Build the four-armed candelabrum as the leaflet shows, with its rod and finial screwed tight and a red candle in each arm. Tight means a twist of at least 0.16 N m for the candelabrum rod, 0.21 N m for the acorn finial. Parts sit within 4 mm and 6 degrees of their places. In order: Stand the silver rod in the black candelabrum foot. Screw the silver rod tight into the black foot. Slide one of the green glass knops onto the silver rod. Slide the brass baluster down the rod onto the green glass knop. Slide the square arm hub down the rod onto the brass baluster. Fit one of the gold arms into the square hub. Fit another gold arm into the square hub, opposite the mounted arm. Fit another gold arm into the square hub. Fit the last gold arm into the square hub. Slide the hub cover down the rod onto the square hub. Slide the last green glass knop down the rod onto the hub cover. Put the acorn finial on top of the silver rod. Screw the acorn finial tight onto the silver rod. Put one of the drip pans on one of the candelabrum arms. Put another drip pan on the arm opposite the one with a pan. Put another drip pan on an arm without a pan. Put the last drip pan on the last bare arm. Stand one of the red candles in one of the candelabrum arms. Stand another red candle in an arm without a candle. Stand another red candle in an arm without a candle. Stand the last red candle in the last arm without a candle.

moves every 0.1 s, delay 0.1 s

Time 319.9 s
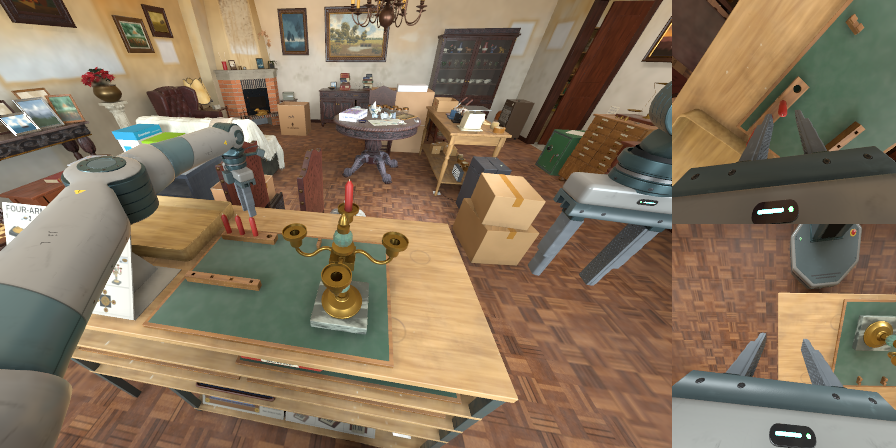C537 R598577314500600500404500528067e659527258 L421615418500600500568500427042e404546334

hold
L499499498500500500500
hold
hold
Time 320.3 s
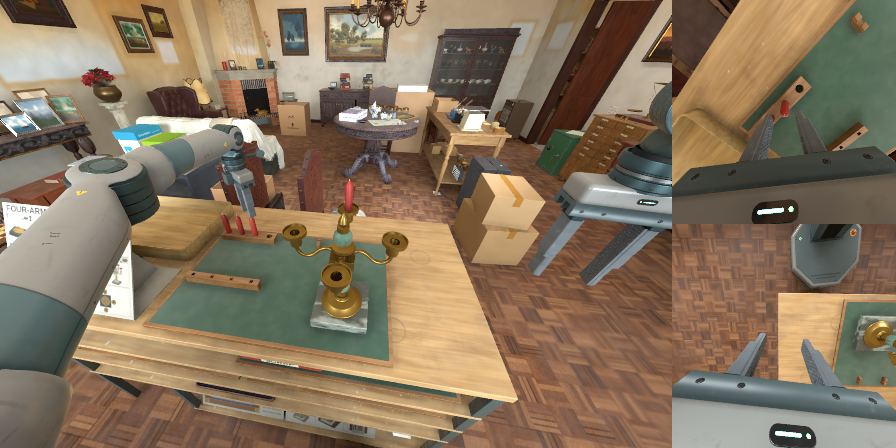C537 R598577314500600500404500528067e659528258 L421616419500600500568500427042e404547334

hold
L501511498
L502523498
L501532497
L500532498
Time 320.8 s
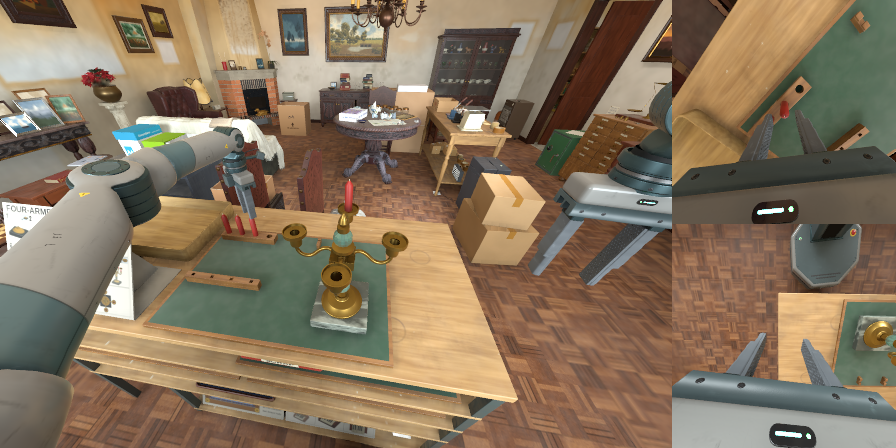C537 R598577314500600500404500528067e659527258 L421617419500600500568500427042e404549334

L500527498
L500520499
L500512499
hold
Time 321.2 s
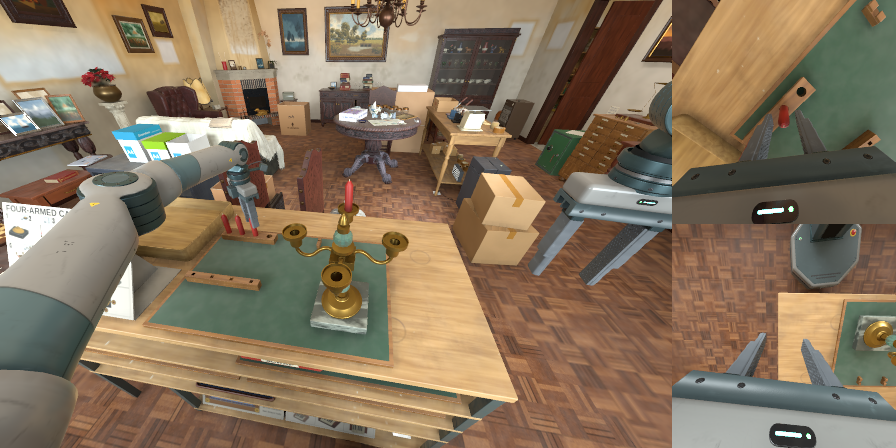C537 R598577314500600500404500528067e659527258 L421629418500600500568500427042e404554334

L499501498
L499499498500500500473
hold
hold
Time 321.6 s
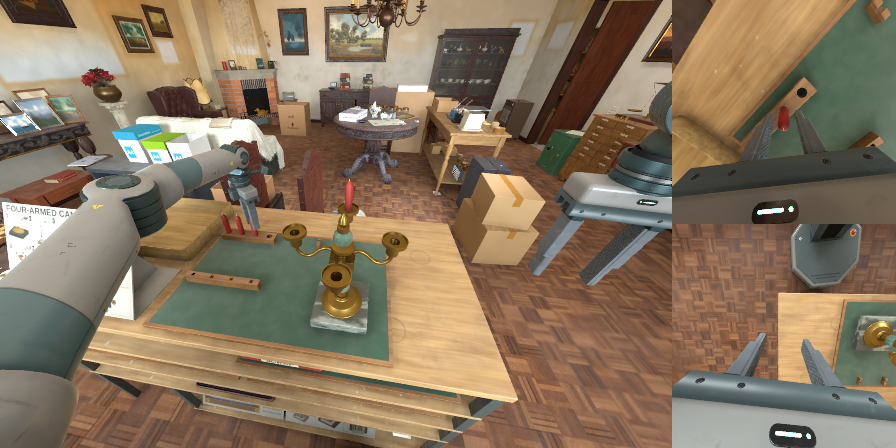C537 R598577314500600500404500528067e659527258 L421630418500600500568500427039e404555335

hold
hold
L500499498500500500495
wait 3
L499490499
L500481498
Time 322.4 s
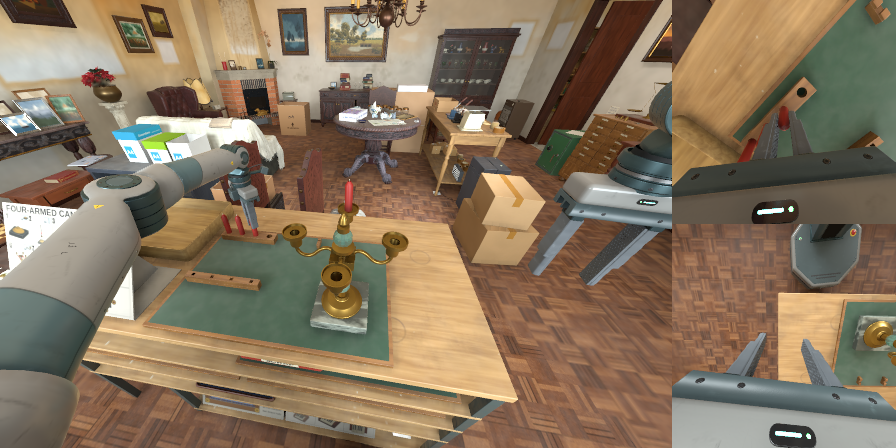C537 R598577314500600500404500528067e659527258 L421630418500600500568500427019e405555335

L503473496501501500500
L508470492500503500500
L521465483500507500500e491476494
L534460474499512499500
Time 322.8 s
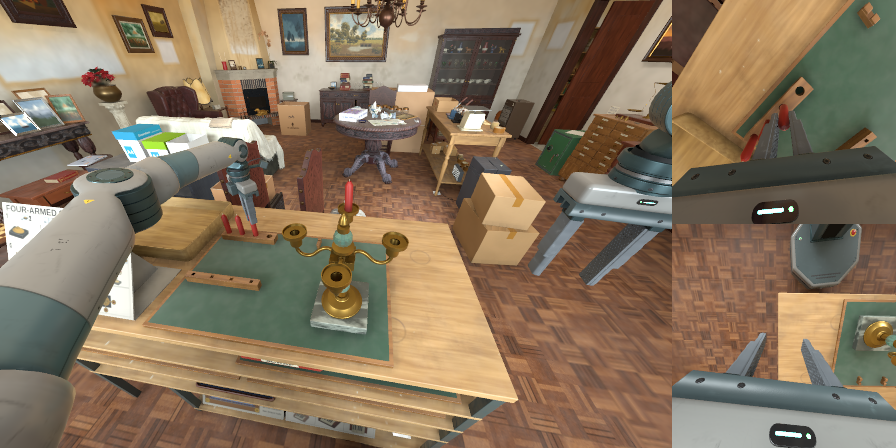C537 R598577314500600500404500528067e659527258 L422624418499600500568501426019e403551334

L543458466499515500500
L547457463499516500500
L548457463499517500500
L548457464499517500500
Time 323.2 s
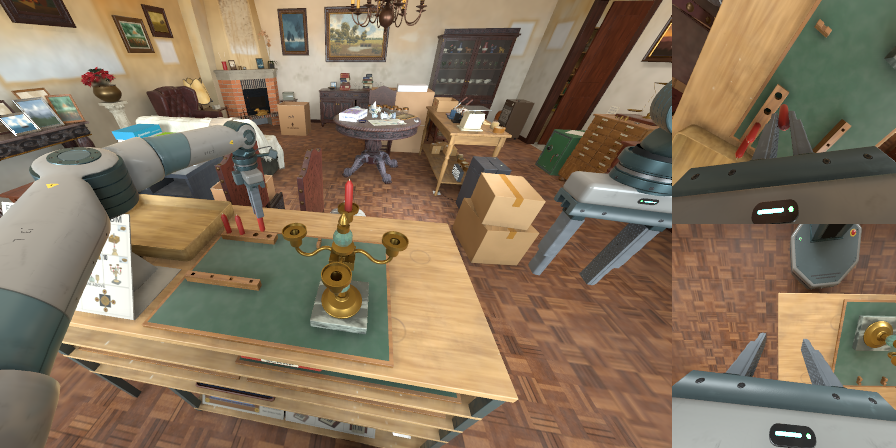C537 R598576314500600500404500528067e659527258 L435610409499600501556501417019e398541331

L548456464499517500500
L549456464499517500500
L549456463499517500500
L549456463499517500500
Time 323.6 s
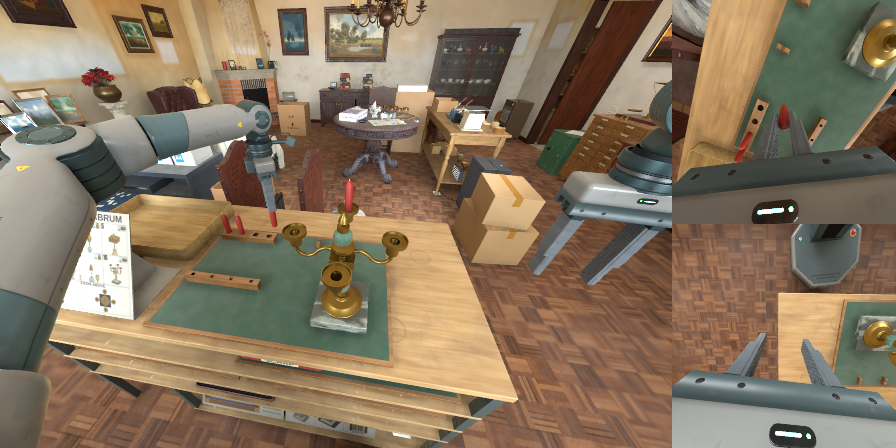C537 R598576314500600500404500528067e659527258 L449598399499600501541501409019e399532330

L548456463499517500500
L548457464499517500500
L548456464499517500500e526473500
L548457464499517500500
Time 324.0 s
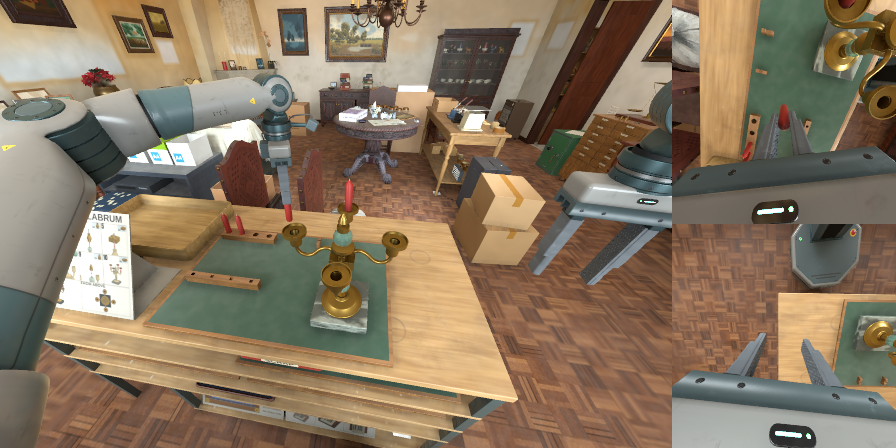C537 R598576314500600500404500528067e659527258 L467582386498600500520501402019e404524329

L548456464499517500500
L547457463499517500500
L547457464499517500500
L547458463499517500500
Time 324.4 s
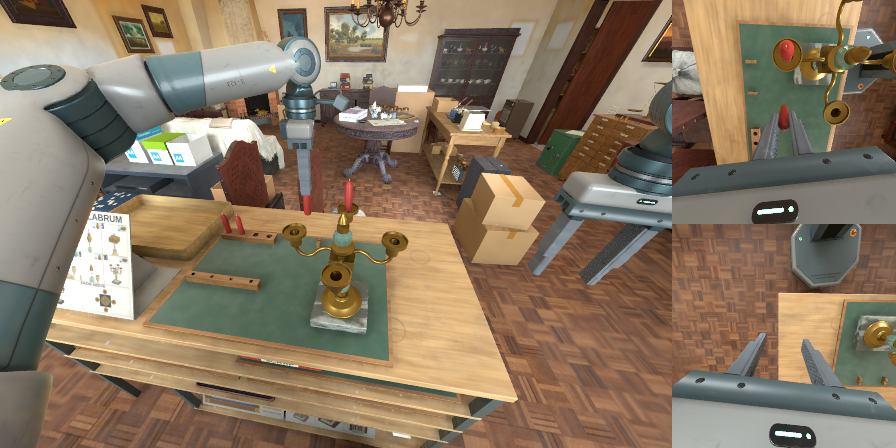C537 R598577314500600500404500528067e659527258 L483568375498600500501500400019e413515329

L548461463499517500500
L549467462500517500500
L551477461500518500500
L552487460500518500500e542487498
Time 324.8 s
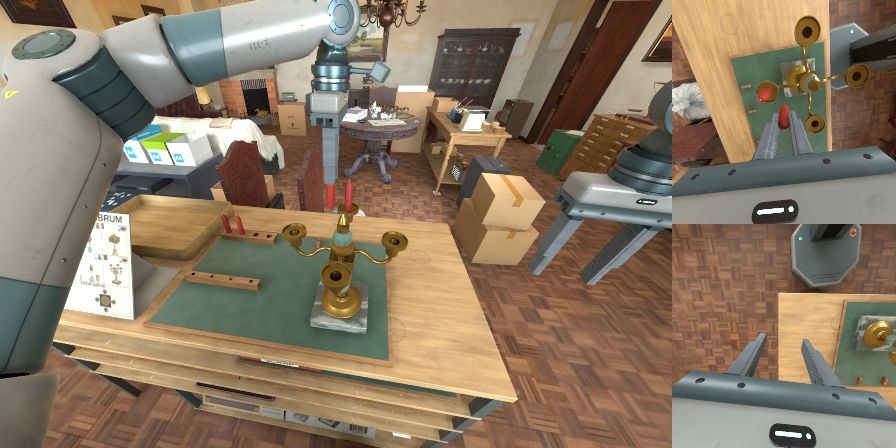C537 R597577314500600500404500528067e659527258 L499555363497600500481499402019e425507328

L554498459499518500500
L555506459500517500500
L554512459500517500500
L550515462500516500500
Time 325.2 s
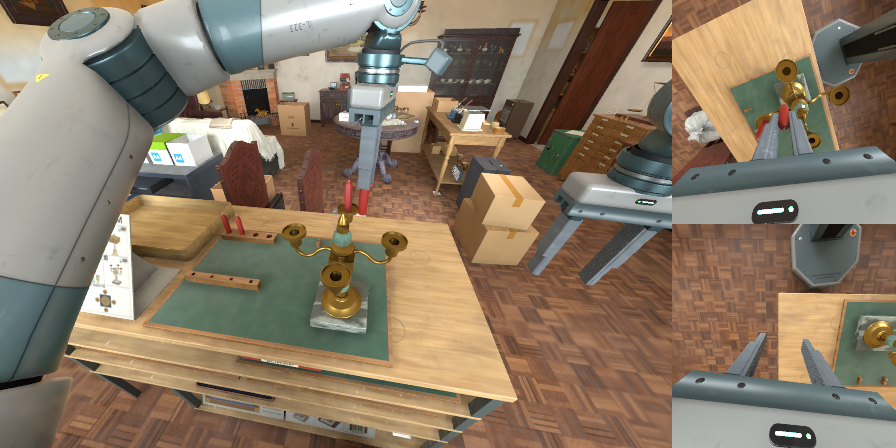C537 R597577314500600500404500528067e659527258 L517553350497600500461499408019e439504328

L537517471500512500500
L521518482
L508514492
L501508497
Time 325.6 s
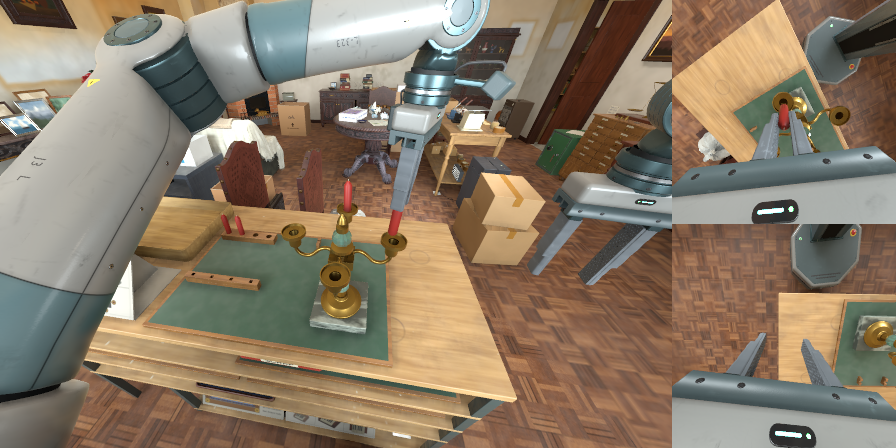C537 R597577314500600500404500528067e658527259 L531559340496600501448499414019e450505328

hold
hold
hold
L499501499
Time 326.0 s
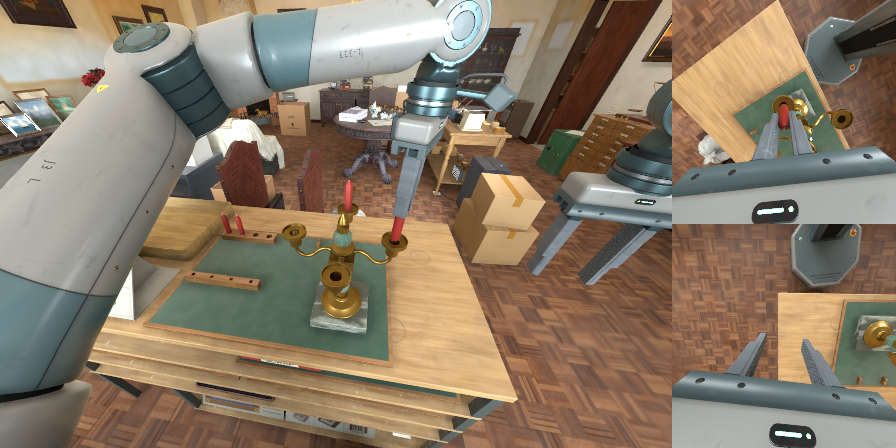C537 R597577314500600500404500528067e659527258 L532561339497600501448499415019e450506328

L499504500499500500500
L498507500
L499508500
L499508499
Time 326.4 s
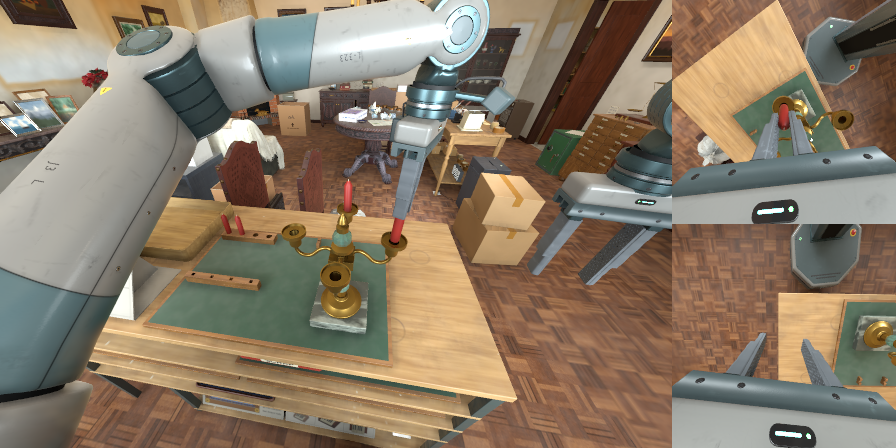C537 R597577314500600500404500528067e658527259 L532562340496600500448498415019e450507329

L499508498
L499506498
hold
hold
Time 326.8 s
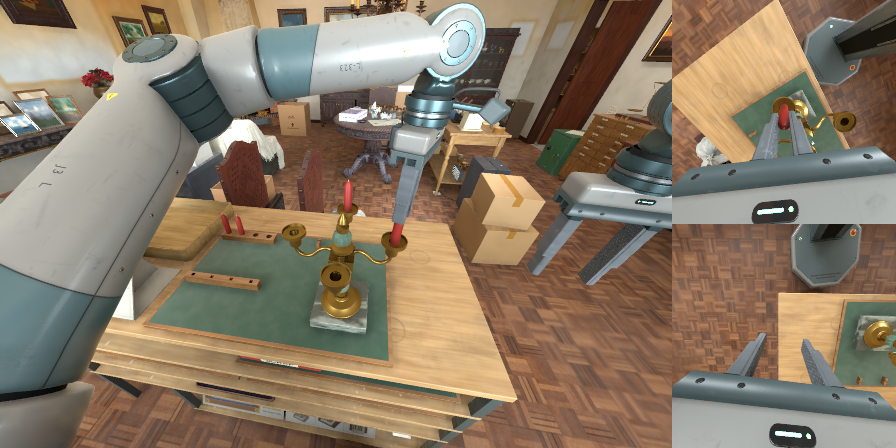C537 R597577314500600500404500528067e658527258 L532565339496600500448498415019e450509330

hold
hold
L498503499
L498508499
L498512499
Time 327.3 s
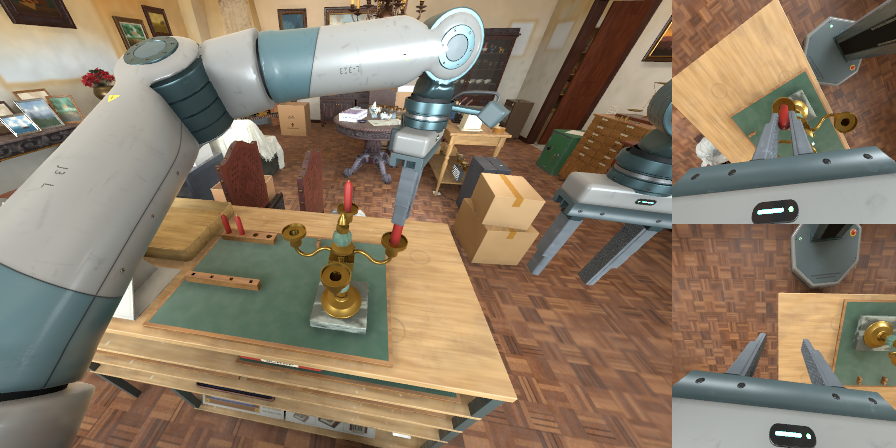C537 R597577314500600500404500528067e658527259 L532566340496600500448498415019e450509330

L498513499
L498511499
L498509499
L498506499
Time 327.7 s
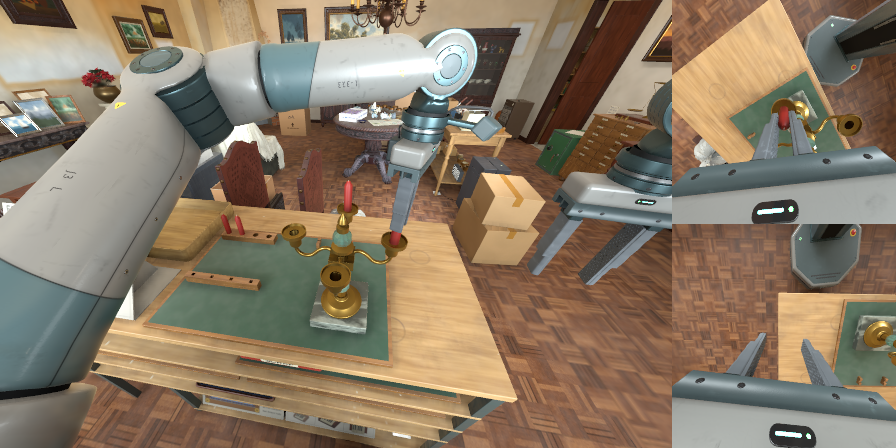C537 R597577314500600500404500528067e658527258 L532570340496600500448498415019e449511331

hold
hold
hold
L499501499500500500515
L499501499500500500512
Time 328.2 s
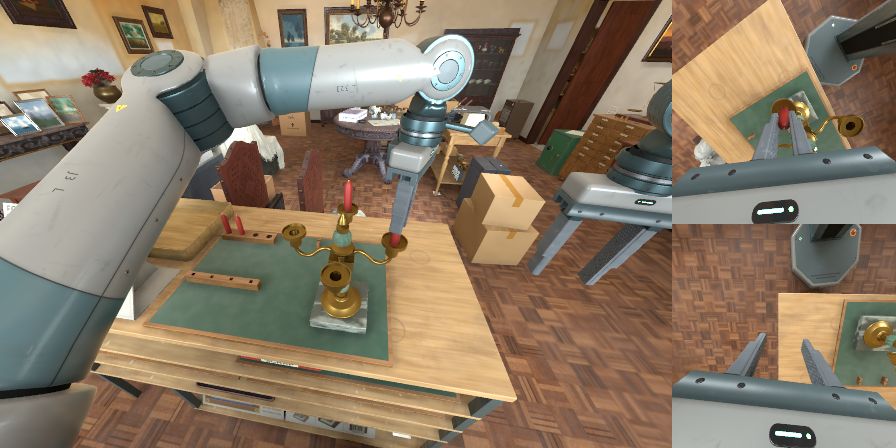C537 R597577314500600500404500528067e658527259 L532571340497600500448498415019e449512331

hold
hold
L498498498
hold
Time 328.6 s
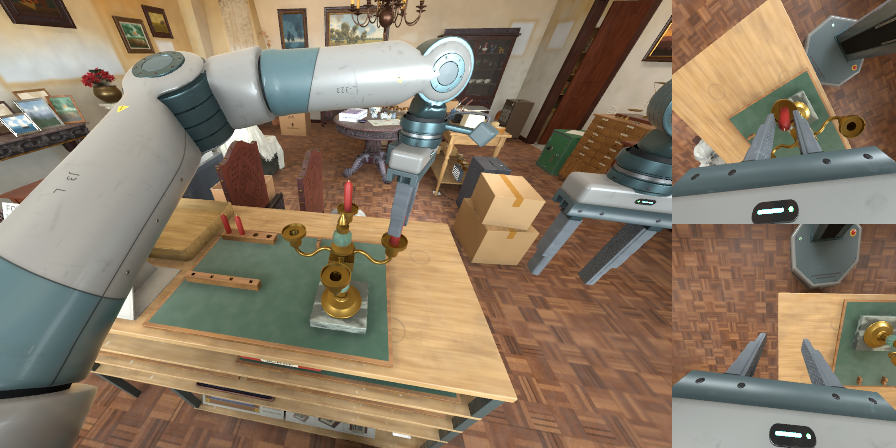C537 R597577314500600500404500528067e658527258 L532572340497600500448498415034e449513331

hold
L499499499
hold
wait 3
L498488499
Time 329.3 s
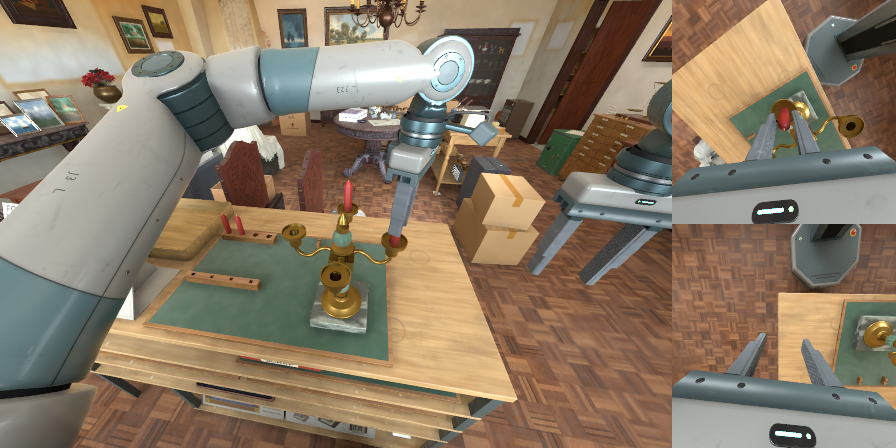C537 R597577314500600500404500528067e658527258 L532572340497600500448498415031e449512331

L498477499
L495463501500501500500e501482491
L489458504501502500500e498479490
L473462515501505501500e486484493
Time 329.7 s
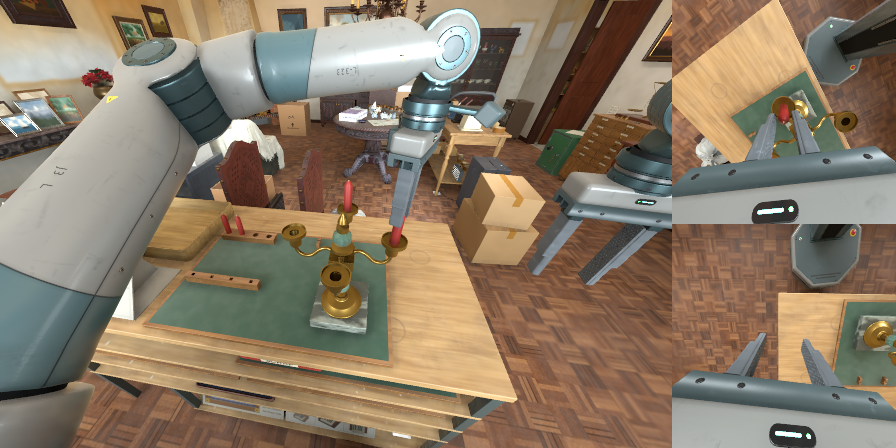C537 R597577314500600500404500528067e658527258 L531564340497600500447498415031e449510330

L457472525502507502500e471486494
L444480534502509502500e462487494
L439485538502510502511e458491495
L438490538502510502500e459491493
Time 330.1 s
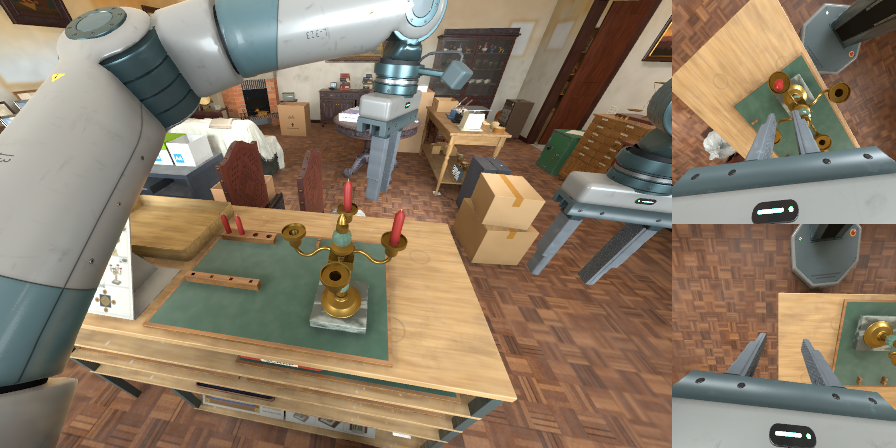C537 R597577314500600500404500528067e658527259 L518555349495600502441499419031e441504327

L440496537502510502500e460494493
L441504536503510503500e461501496
L442512535503510502500e461510500
L443522535503510502500
